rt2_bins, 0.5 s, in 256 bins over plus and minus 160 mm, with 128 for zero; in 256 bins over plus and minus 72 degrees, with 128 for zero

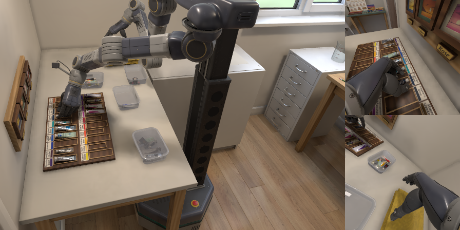R 252 -461 152, 0 0 -100, 100 0 0, 96, tips 15 -12 123, 21 106 124, 4 106 125, -13 107 122, -28 104 102. L 575 -56 38, 53 -6 -84, 0 -100 7, 16, tips 15 -25 125, 16 -69 125, 6 -43 74, -10 -40 66, -22 -39 59. Base. Camera 451 947 804, -30 -72 -63, -95 31 9

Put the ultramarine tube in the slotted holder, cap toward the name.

0 128 128 128 128 128 128 0 128 128 128 128 128 128 128 128 128 128 128 128 128 128 128 85 132 168 126 133 159 194 128 128 128 128 128 128 128 128 128 128 128 128 128 128 128 128 128 128
